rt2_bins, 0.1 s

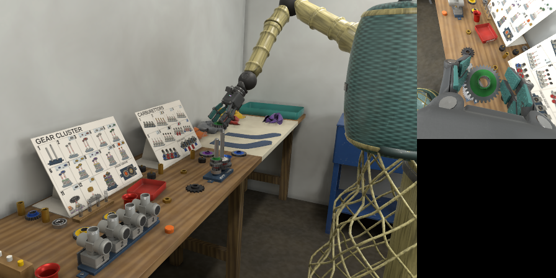R 702 -127 257, 47 51 -72, 74 -68 0, 72. Base. Camera 392 1340 601, 23 -93 -28, -97 -24 2

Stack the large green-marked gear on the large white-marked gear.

0 126 129 124 126 130 130 112 128 128 128
